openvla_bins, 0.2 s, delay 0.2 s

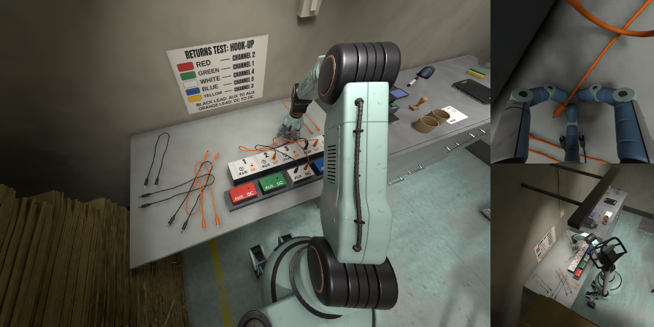R 224 -138 848, 0 53 85, -53 -72 45, 16, tips 0 -15 132, 14 8 132, -14 8 132. Base. Camera 1503, 0 -53 -85

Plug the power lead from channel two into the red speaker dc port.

128 128 128 128 128 128 10 128 128 129 127 127 128 130 127 128 128 128 128
